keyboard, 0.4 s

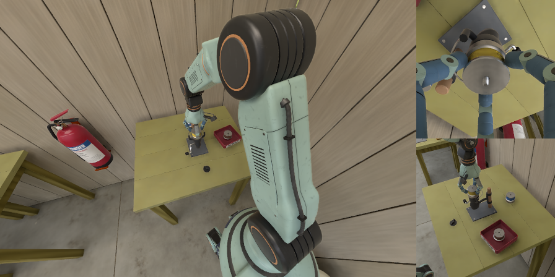R -59 529 474, 0 100 0, -77 0 -64, 48, tips 0 -31 146, 28 17 147, -28 16 146. Base. Camera 704, 0 78 63, 100 0 0

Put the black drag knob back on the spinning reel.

> d2 r51 s6 q1 z15 thumb 0 -7 0 index 5 3 0 middle -5 2 0
